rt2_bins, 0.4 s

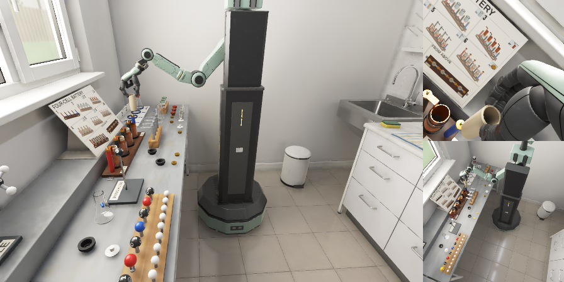R -74 687 279, 0 -1 -100, -16 99 -1, 31, tips 20 30 148, 31 80 150, 8 81 149, -13 52 68. Base. Camera -1492 292 627, 90 -7 -44, -7 -100 1

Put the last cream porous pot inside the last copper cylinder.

0 79 133 112 128 128 128 219 128 128 128 128 128 128 128 128 128 128 128 128 128 128 128
